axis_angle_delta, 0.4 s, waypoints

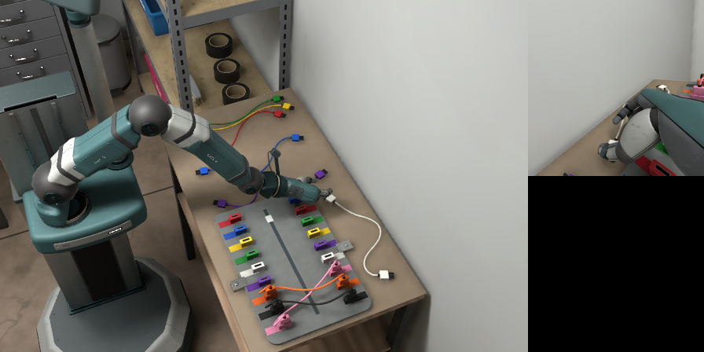R 215 697 81, -37 75 -55, 89 45 2, 25, tips 16 19 124, 15 74 125, 7 44 74. Base. Camera 1179 123 1434, -60 24 -76, 38 92 0

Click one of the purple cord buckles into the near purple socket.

position: -0.2 0.2 -0.1; rotation: 0.41 0.86 -0.31 1.7; gripper: 2.5; thumb: 0.0 0.0 0.0; index: 0.0 0.1 0.0; middle: 0.0 0.0 0.0
base: 0.0 0.0 0.0
